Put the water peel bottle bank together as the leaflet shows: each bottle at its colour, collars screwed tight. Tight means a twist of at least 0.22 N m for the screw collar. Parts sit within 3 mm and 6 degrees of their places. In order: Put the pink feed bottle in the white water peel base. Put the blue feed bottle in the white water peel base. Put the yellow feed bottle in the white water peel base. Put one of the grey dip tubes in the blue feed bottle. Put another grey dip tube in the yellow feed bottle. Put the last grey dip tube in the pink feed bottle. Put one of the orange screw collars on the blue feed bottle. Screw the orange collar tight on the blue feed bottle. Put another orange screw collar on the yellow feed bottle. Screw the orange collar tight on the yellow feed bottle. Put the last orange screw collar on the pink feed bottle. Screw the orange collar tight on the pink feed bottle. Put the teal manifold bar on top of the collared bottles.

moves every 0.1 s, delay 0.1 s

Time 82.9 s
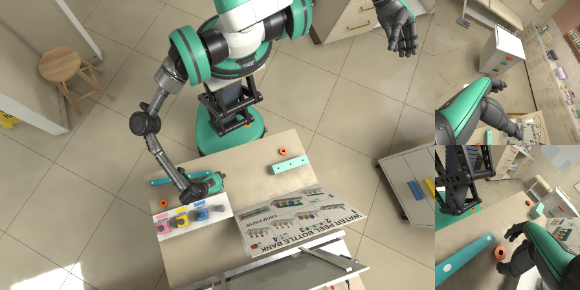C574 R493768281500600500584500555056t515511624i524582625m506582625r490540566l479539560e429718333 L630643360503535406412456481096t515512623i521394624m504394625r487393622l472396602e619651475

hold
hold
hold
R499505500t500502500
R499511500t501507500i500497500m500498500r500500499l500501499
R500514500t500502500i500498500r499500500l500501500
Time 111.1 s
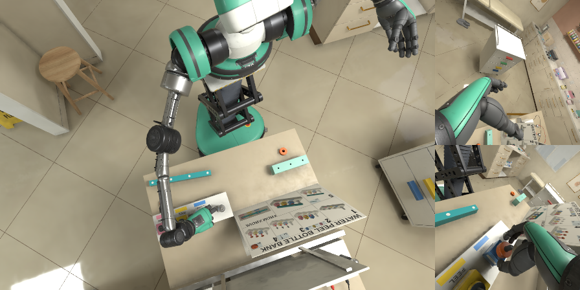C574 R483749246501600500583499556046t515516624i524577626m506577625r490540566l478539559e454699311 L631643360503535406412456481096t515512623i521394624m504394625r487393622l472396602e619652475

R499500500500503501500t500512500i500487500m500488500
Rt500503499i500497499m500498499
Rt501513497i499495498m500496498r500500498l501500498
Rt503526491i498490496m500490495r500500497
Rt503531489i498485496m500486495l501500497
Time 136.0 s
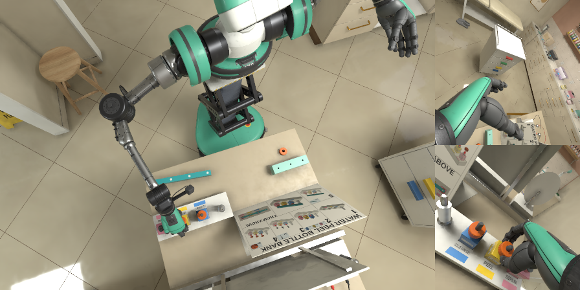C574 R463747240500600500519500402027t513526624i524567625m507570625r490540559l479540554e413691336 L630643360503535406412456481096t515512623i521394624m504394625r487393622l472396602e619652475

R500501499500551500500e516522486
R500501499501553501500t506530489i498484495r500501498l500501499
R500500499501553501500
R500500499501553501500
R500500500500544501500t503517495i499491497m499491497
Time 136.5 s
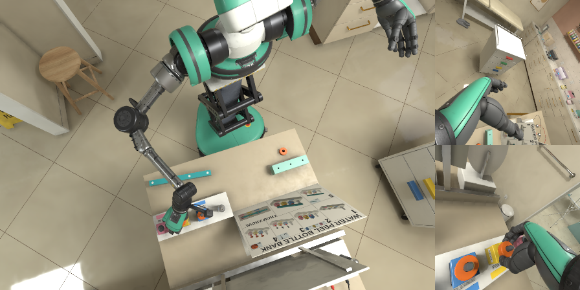C574 R462748240501600500441501419027t515526624i524567625m507569624r491541557l479541552e422701329 L630643360503535406412456481096t515512623i521394624m504394625r487393622l472396602e619652475

R501500500500527502500t500502500i500499500m500499500r500500501
R500500501500502502500t500499500i500501500m500501500
R499499501501474501500t500499500i499502500m500502500e478487511
R498500501501456500500t500499500i499502500m500502500
R499500501500448500500t499498500i500502500m500502500
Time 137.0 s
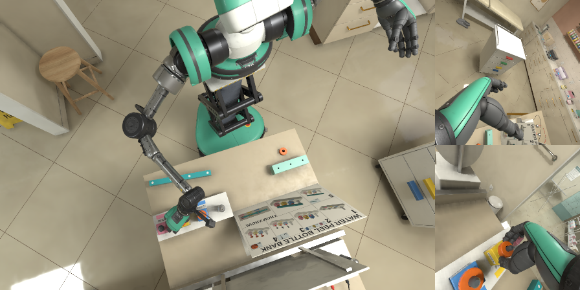C574 R462748240500600500434500425032t515523624i524570625m506571625r491541558l479541552e428705325 L631643360503535406412456481096t515512623i521394624m504394625r487393622l472396602e619652475

R500500502500447499500t499492500i500507500m500507500r500500502l500499502
R501499501500446499500t500493500i500508500m500505500r500498503l500499503
R501498500500448499500i500505500r500499505
R500498499499452499500t501499500i500501500l501498503
R499498499499455499500i500499500l501498503
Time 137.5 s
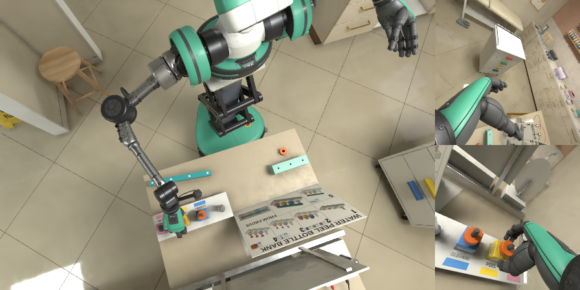C574 R463748240499600501520501402046t514516624i524578625m506577625r491539562l478540555e414692335 L630643360503534406412456481096t515512623i521394624m504394625r487393622l472396602e619652475

R498499499499456499500r500500502
R499499498499456499500
R500499498499454499500r499500502l500501501
R500499498500450499500
R500499499500448500500r500501501l500501501
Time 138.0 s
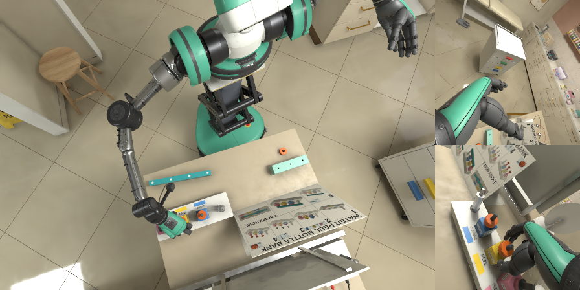C574 R462748240499600500584500446046t515516624i524577625m506577625r490539565l479538558e417697332 L630643360503535406412456481096t515512623i521394624m504394625r487393622l472396602e619652475

R501499499500448500500r500501501l500500501
R501499500500458501500l500500501
R502498500500476501500
Rt500506500i500494500m500495500
R499499501500500501500t500511500i500489500m500489500
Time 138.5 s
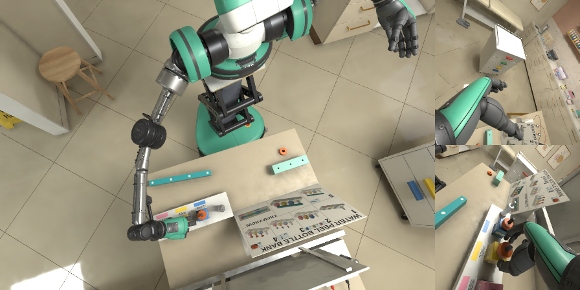C574 R463747240500600500600500510045t515516624i524577625m506577625r490540566l479539559e439700316 L631643360503535406412456481096t515512623i521394624m504394625r487393622l472396602e619652475

R499500501500503500500t500512500i500488500m500489500
Rt500503500i500498500m500499500
Rt501515496i499495498m500496498r500500498l500501499
Rt503527491i498489496m499490495r500500497l501500497
Rt503531488i498485495m499486494r500500497l501501497
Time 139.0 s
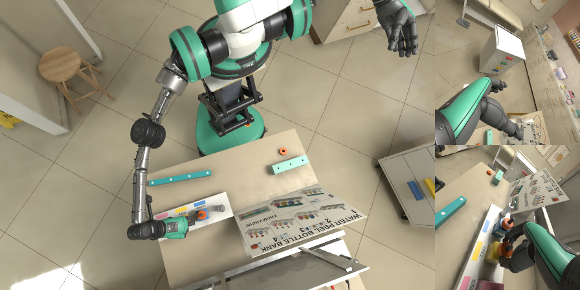C574 R463747240500600500600500507029t515526624i524569625m506570625r490540565l479539559e438700317 L630643360503535406412456481096t515512623i521394624m504394625r487393622l472396602e619652475

Rt503528489r500500497
R500501500500515500500t503529489i498483495m500484494r500500497l501500498e481502512
R500502500500535500500r500500497l500500498
R499502501500548500500r500500497l500500498
R500502502500552499500
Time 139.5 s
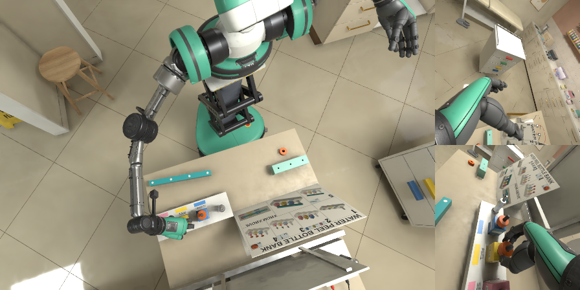C574 R462748240499600500597501477027t514526624i525568625m506569624r490540560l479540555e431701322 L631643360503534406412456481096t515512623i521394624m504394625r487393622l472396602e619652475

R502502501500550499500t504530489m499485495r500501497l500501498
R502502501500546499500
R502502500500544499500
R502502500500544499500t505530489r500501499l500501499
R502502500500544500500
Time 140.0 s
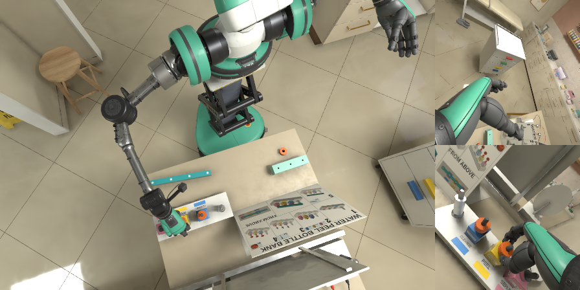C574 R463747240500600500548500412027t514526624i524567625m505569624r490541557l479541552e414692335 L630643360503534406412456481096t515512623i521394624m504394625r487393622l472396602e619652475

R501502500501547500500
R501502499500550500500t505529490i497485496r499501499e512516489
R501502499500552500500
R501502498500553501500
R500502498501553501500
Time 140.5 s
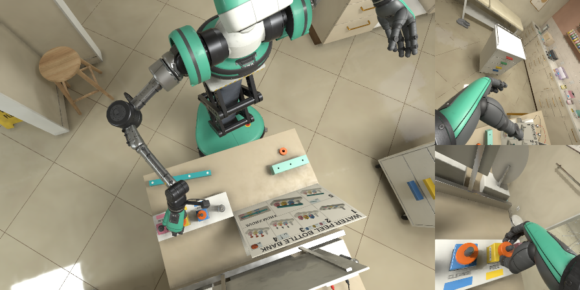C574 R463748239501600500457500410027t514526624i523567625m505568624r490542556l478542551e421700330 L630643360503535406412456481096t515512623i521394624m504394625r487393622l472396602e619652475

R501501499501551501500t504523493i499488497m501489497
R501501499500536501500t501509498i500496499m500496499
Rt499500500i500501500m500501500
R500501500500488500500t500499500i499502500m499501500
R500501501501464500500t501499500i499502500m500502500
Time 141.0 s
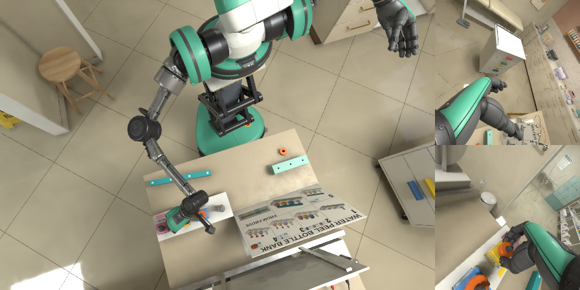C574 R463748239500600499420500440030t513524624i524569625m505570625r490542556l478542551e432707323 L631643360503535406412456481096t515512623i521394624m504394625r487393622l472396602e619652475

R499501502501450500500t501498500i500502500m500502500e459472524
R500500502500447500500t500495500i500505500m500505500r500500501l500500501
R500499502500447499500t500491500i500507500m500507500r500500503
R500499502500447499500t500494500m501505500r500499503l501498505
R499498500499450499500t501497500m501502500r500498506l500499504
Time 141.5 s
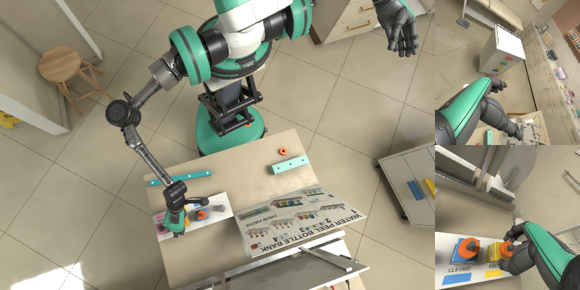C574 R463748240499600501493501400044t514517624i523576625m505577625r490542558l478541553e417696333 L630643360503534406412456481096t515512623i521394624m504394625r487393622l472396602e619652475

R499498499499453499500r500499505
R499499499499456499500r500499505l500500502
R499499499499456499500t500501500r500500502
R499499498499455499500r500500502l501500502
R499499498500452499500
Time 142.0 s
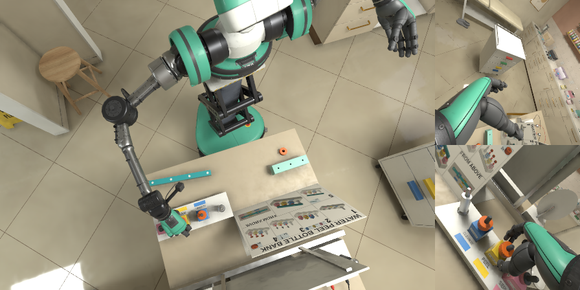C574 R462748240499600500568501427046t515516624i523577625m506578625r490540565l478540557e415693334 L630643360503535406412456481096t515512623i521394624m504394625r487393622l472396602e619652475

R499499498500449500500l500500501
R500499498500448500500l500499501
R501499499500452500500
R502499500500467501500
R501498501500484501500t500503500i500497500m500498500
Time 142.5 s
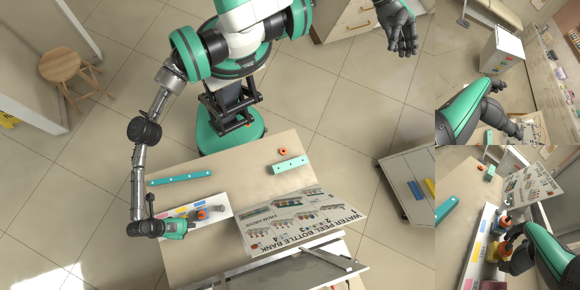C574 R463748239501600500600499503046t515517624i523577625m506578625r490540566l478539559e435701319 L630643360503535406412456481096t515512623i521394624m504394625r487393622l472396602e619652475

R499499501500496501500t500508500i500492500m500492500
R499500501500505501500t500512500i500488500m500489500
R499502500500523501500t500510500i500490500m500489500
R499502500501540500500t501507498i500497499m500499499l501500500e453505533
R499502501501549500500t503519494i499493497m500496497r500500497l501500498
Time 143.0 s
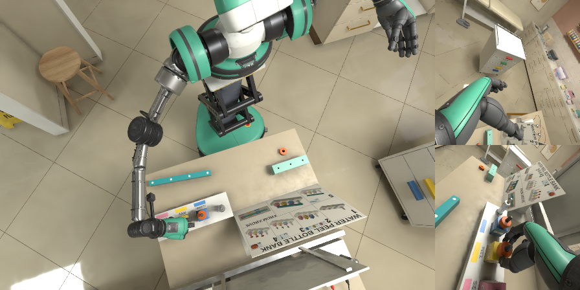C574 R463748239499600500599501490029t514524625i524569626m506568625r490540566l478539559e435701319 L630643360503535406412456481096t515512623i521394624m504394625r487393622l472396602e619652475

R499502502500551499500t504530489i498487495m500490495
R501501502499549499500i498485496m499488496r500500497l501500497
R502501501500546499500t505529490i498482495m499486495r500500497
R502501501500544499500l501501498
R502501501500544499500r500500497l500500498
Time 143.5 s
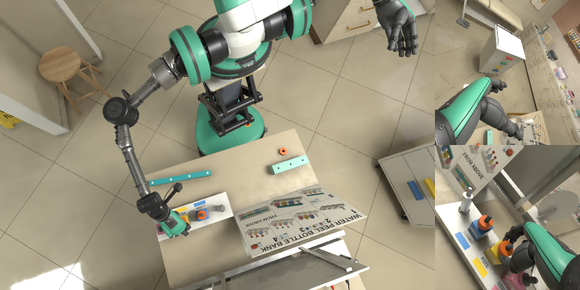C574 R462748240499600501558501419027t513527624i524569625m506568624r490540562l479539556e415694334 L630643360503534406412456481096t515512623i521394624m504394625r487393622l472396602e619652475

R501502501500544500500l500500498
R501502500500547500500t507530489r500501497l500500498
R501502499500551500500
R501501499500553500500i497483495r500501498l500501498
R501501499500553501500
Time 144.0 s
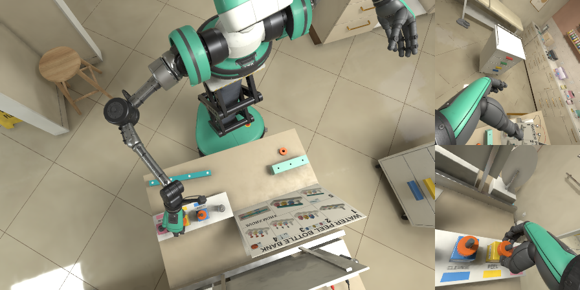C574 R462748240501600500471501404027t514526624i525569625m506568624r490541558l479540553e418697332 L630643360503534406412456481096t515512623i521394624m504394625r487393622l472396602e619652475

R500501498500553501500m500488496r500501498
R501501499500549501500t504522493i498488497m500491497r500501499e540523475
R501501499500533501500t501506498i499496499m500497499r500500501
R501500499500511501500t500499500i500501500m500501500l500500501
R500500500501482501500t500499500m500501500
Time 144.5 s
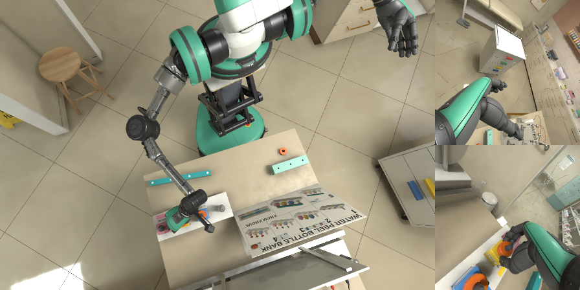C574 R463748240501600499419500442029t514525624i524569625m506568624r490541557l478541552e431707324 L631643360503535406412456481096t515512623i521394624m504394625r487393622l472396602e619652475

R499500501500460501500t501499500i500502500m500502500
R499500501500449500500t500499500i500502500m500502500
R500500501500447500500t500493500i500506500m500507500r500499501l500499501
R500499501500447499500t500492500i500506500m500509500r500499504
R500499501500447499500t501494500i500504500m500506501r500499504l501498503
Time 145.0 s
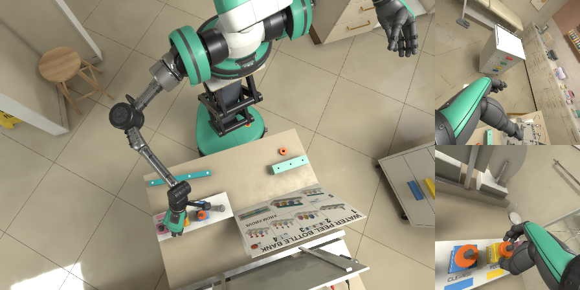C574 R463748240499600501479501402040t514520624i524575625m506574624r490541559l478540553e419699331 L630643360503534406412456481096t515512623i521394624m504394625r487393622l472396602e619652475

R499498499499451499500t501498500m500501501r500499503l501499505
R499499499499454499500r500500502
R499499499499456499500r500500502
R499499498499456499500r500500502l500500502
R499498498499455499500r500500502
